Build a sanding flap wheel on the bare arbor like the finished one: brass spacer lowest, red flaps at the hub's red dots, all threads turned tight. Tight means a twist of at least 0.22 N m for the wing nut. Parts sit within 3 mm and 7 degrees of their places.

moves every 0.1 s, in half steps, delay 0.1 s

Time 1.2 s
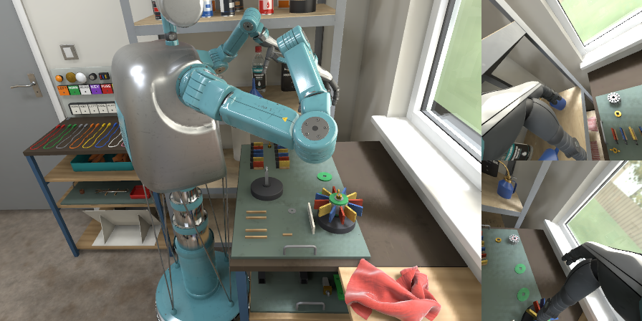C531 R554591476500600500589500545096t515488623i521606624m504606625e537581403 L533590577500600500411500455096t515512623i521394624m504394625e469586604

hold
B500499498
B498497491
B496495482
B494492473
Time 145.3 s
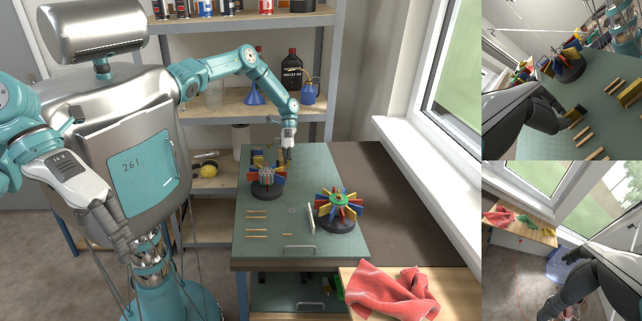C531 R444581336500600500581500441096t515488623i521606624m504606625e379578315 L539673529500600501505499600000t515460624i517444625m507456569e499572546

L499460491500506500500m500500497
L493446478498512501500
L487434453498526501500m500500497e515428473
L479432427498540501500
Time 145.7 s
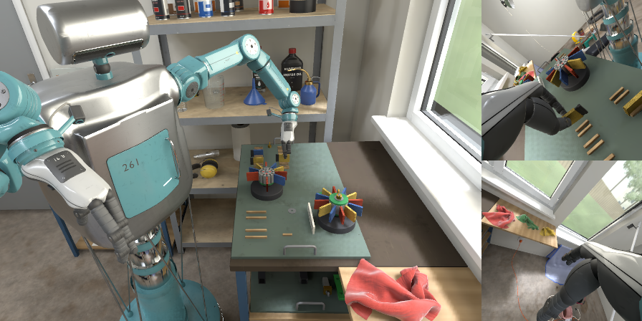C531 R444581336500600500581500441096t515488623i521606624m504606625e379578315 L538663526500600500512500599000t515460624i517444625m507456566e500562544

L473438407498550501500
L470444399498556501500m500499498
L469448395498560501500
L468454393497560502500
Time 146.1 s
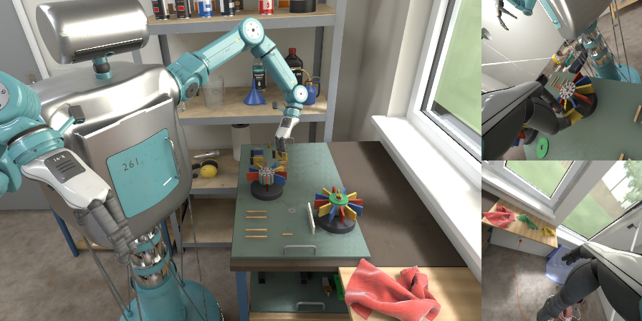C531 R444581336500600500581500441096t515488623i521606624m504606625e379578315 L532650506500600500548500588000t515460624i517444625m507456563e504548536

L469466395498558504500e531474440
L471478401499554503500e538482431
L476502419498544501500e536498439
L484522441498532501500
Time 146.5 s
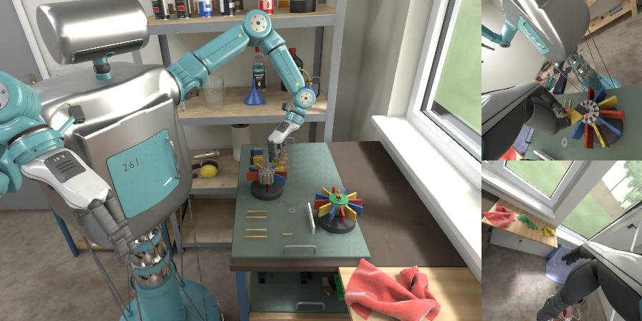C531 R444581336500600500581500441096t515488623i521606624m504606625e379578315 L525644484498600500580502560000t515460624i517444625m507455562e510542523

L492532467498518501500
L497530485498508501500
L499520496
hold
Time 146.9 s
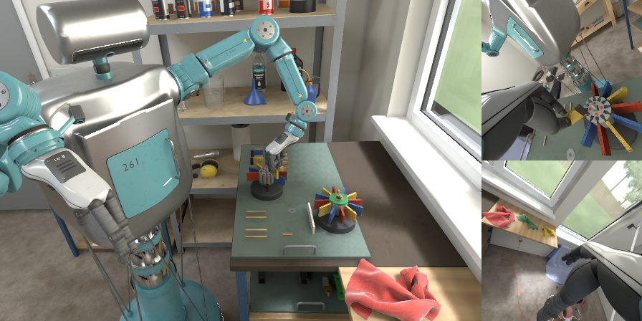C531 R444581336500600500581500441096t515488623i521606624m504606625e379578315 L522650478497600500587503550000t515460624i517444625m507455562e516546514

L500502500
hold
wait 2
L501502502500496500500t502491497
L503506501498494501500
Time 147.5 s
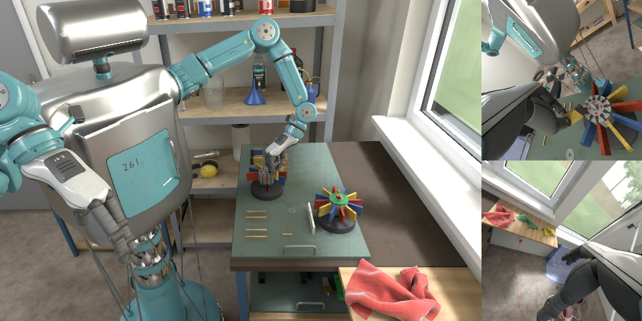C531 R444581336500600500581500441096t515488623i521606624m504606625e379578315 L523651478497600499586503550000t515460624i517444625m507455562e516546514

L502506499
L499506498500498500500
hold
L500502500
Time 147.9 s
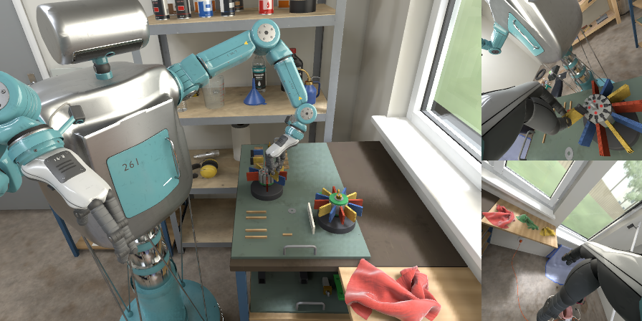C531 R444581336500600500581500441096t515488623i521606624m504606625e379578315 L523652477497600499585503553000t516460624i517444625m507455562e516548515

L503502501
hold
L503502501
L503502501
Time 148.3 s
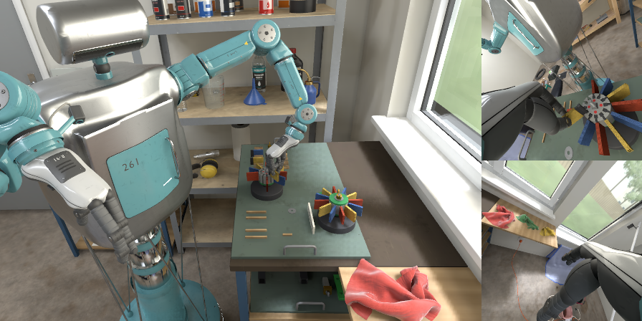C531 R444581336500600500581500441096t515488623i521606624m504606625e379578315 L523652478497600499585503553000t516460624i517444625m507455562e517548515

hold
L498502501
hold
L497504499
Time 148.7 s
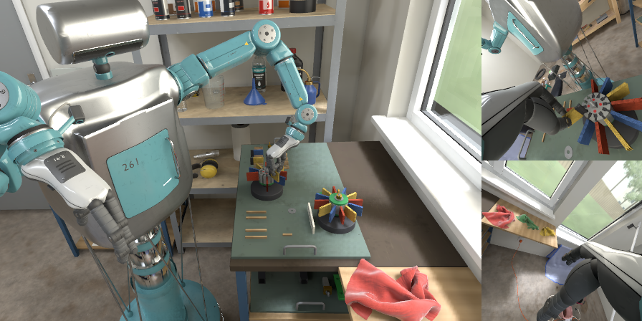C531 R444581336500600500581500441096t515488623i521606624m504606625e379578315 L523653478497600499585503553000t516460624i517444625m507455562e517548515

hold
L500502500
hold
hold
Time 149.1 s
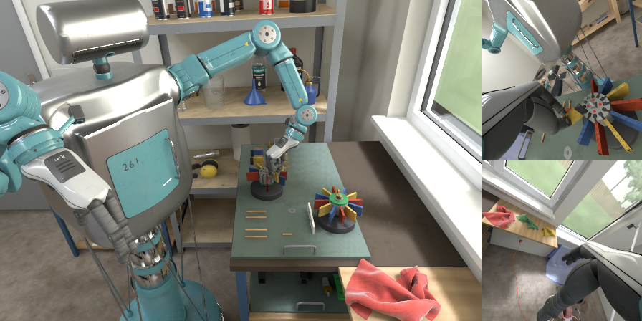C531 R444581336500600500581500441096t515488623i521606624m504606625e379578315 L523653478497600499585503553000t516460624i517444625m507455562e517549515

hold
L500510500
L498520501
L500526500499502498500
L500526500
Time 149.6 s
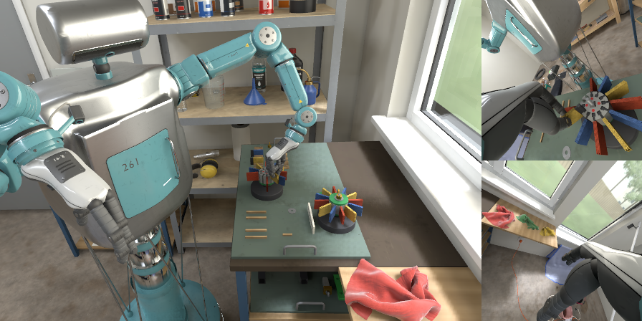C531 R444581336500600500581500441096t515488623i521606624m504606625e379578315 L523655478497600499585503553000t516460624i517444625m507455562e518550514

L500524500
L500520500498500501500t501494498i500506498
L500512500t500498499i500502499
Lt500501500i500499500
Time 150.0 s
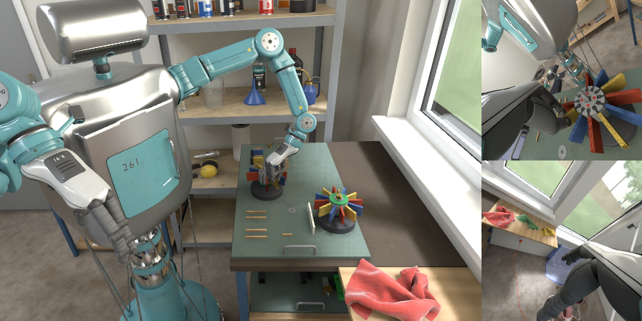C531 R444581336500600500581500441096t515488623i521606624m504606625e379578315 L523661478497600498586504552000t516461624i517444625m507455562e519554513

Lt500501500
Lt500502500i500498500
Lt500502500i500498500
Lt501502500i500497500
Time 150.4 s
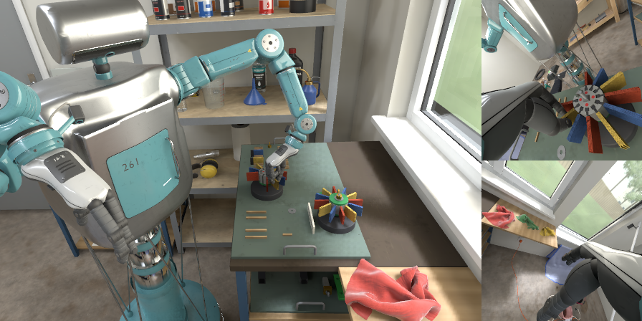C531 R444581336500600500581500441096t515488623i521606624m504606625e379578315 L523661478497600497585504552000t515463624i516442625m507455562e519555513

Lt500504500m500500502
L500498500i499498500m500501507
L500492500t500503500m500501505
L500486500m499501507
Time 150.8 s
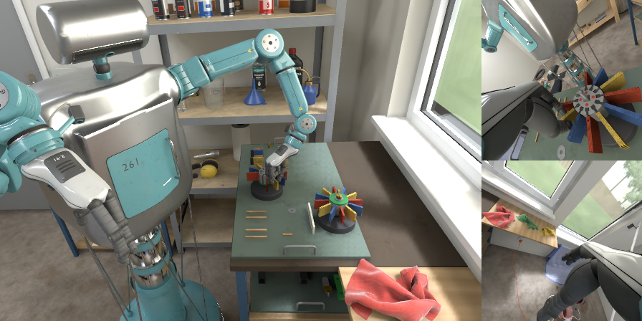C531 R444581336500600500581500441096t515488623i521606624m504606625e379578315 L523661478497600497585504552004t515466624i516439625m507456565e519555514

L500478500m499500505
L499470503500498500500m500500505
L497460514500494500500
L496454534502488499500
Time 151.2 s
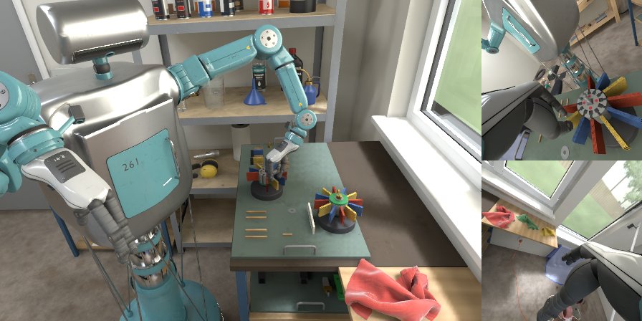C531 R444581336500600500581500441096t515488623i521606624m504606625e379578315 L523656478497600497585504552005t515467624i516439625m506457572e518551515

L491458564502478499500
L484468591502468499500
L481476607502462499500e438464562
L482480612502460499500
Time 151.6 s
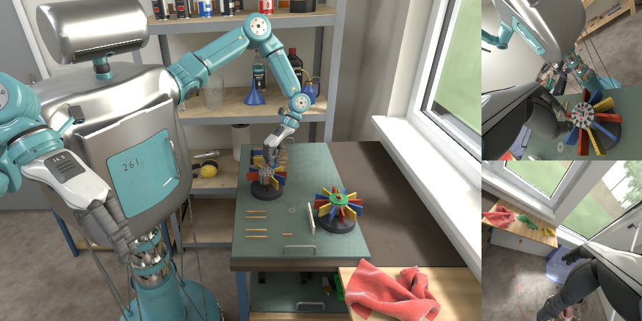C531 R444581336500600500581500441096t515488623i521606624m504606625e379578315 L521648491499600498576502565005t515467624i516439625m507457574e508544527

L484484601504464499500
L487488584504470499500
L493498561503480501500
L496508537503488501500
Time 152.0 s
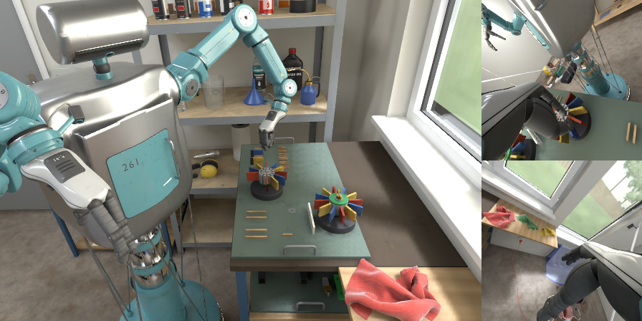C531 R444581336500600500581500441096t515488623i521606624m504606625e379578315 L518644512500600499556501583005t515468624i516439625m507457574e497537536

L497510517
L499504506
L499500503500500500500
hold
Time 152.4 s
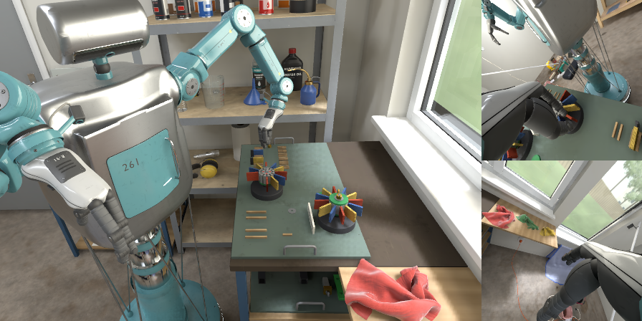C531 R444581336500600500581500441096t515488623i521606624m504606625e379578315 L518645517500600500551500586005t515468624i516439625m507457574e496538537

hold
L501500497
R500496500 L501502497
R500486500e501490502 Le505500504
